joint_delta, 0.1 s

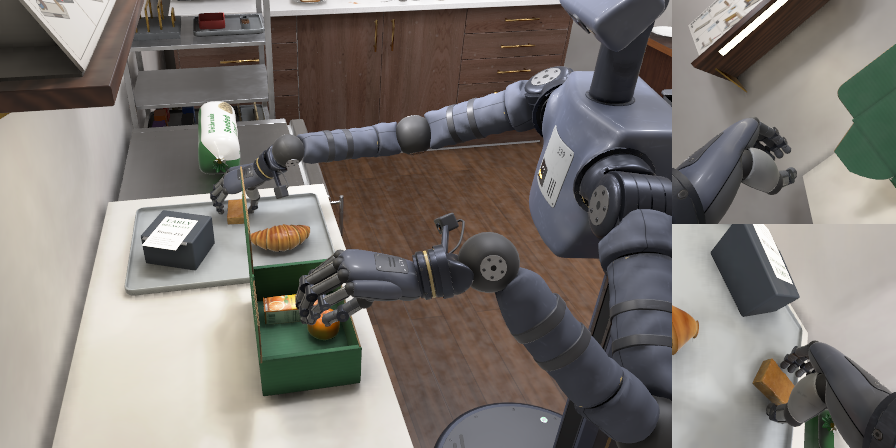R joints 60 22 -52 56 23 -55 15, 774 -256 27, 19 -32 -93, 97 19 13, 57, tips 15 12 125, 21 83 125, 4 84 125, -13 84 122, -27 86 109. L joints 7 60 24 125 44 -61 26, 534 427 298, 64 4 -77, -76 -6 -64, 22, tips 15 -28 125, 21 -65 125, 4 -65 125, -12 -66 122, -28 -68 109. Torso joints 737. Base. Camera 498 1046 833, 2 -84 -54, -100 -3 1

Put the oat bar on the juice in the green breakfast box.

R498499500497498504501499t500499500i500499500m500500500r500500500l499499499 L501500499500500500500499t500500499i500500500m500500500r500500500l500500500
